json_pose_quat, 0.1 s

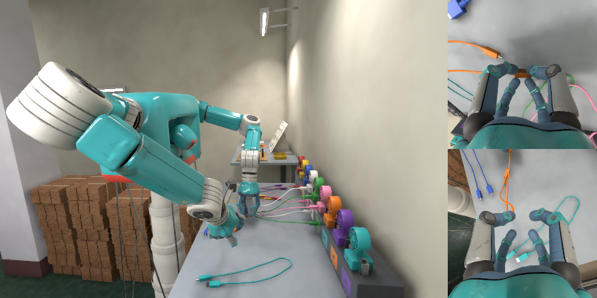R 341 -259 116, 9 67 -74, 49 -67 -55, 34, tips 0 -24 123, 24 0 123, 0 24 123, -24 0 123. L 360 1 40, -3 -22 -98, -58 80 -16, 18, tips 0 17 122, 18 0 123, 0 -15 122, -15 0 122. Base. Camera 466 -827 465, -22 96 -19, 97 22 -5
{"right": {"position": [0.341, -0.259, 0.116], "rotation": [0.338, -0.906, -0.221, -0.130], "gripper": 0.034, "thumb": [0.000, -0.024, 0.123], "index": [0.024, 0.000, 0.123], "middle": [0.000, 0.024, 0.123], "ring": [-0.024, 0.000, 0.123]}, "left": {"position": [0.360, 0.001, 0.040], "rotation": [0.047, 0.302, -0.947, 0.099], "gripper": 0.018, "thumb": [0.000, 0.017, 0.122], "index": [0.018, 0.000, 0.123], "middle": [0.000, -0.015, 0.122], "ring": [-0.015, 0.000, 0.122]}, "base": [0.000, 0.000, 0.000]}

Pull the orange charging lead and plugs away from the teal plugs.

{"right": {"position": [0.340, -0.265, 0.117], "gripper": 0.035, "index": [0.025, 0.000, 0.123], "middle": [0.000, 0.025, 0.123], "ring": [-0.025, 0.000, 0.123]}, "left": {"position": [0.361, 0.007, 0.040], "gripper": 0.003, "thumb": [0.000, 0.005, 0.115], "index": [-0.001, 0.000, 0.113], "middle": [0.000, 0.003, 0.112], "ring": [0.002, 0.000, 0.112]}}
